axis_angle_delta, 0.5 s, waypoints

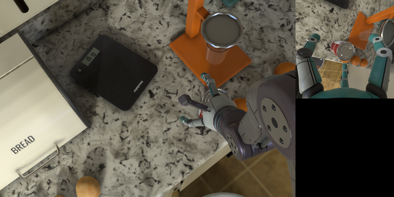R 410 -107 170, 57 -18 -81, -5 -98 18, 113, tips 0 -64 123, 55 31 123, -55 31 123. Camera 260 127 918, 30 -17 -94, -60 -80 -5

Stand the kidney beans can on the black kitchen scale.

position: -1.2 -1.6 -3.5; rotation: 0.24 0.21 -0.95 4.8; gripper: 10.5; thumb: 0.0 0.3 0.0; index: -0.2 -0.1 0.0; middle: 0.2 -0.1 0.0
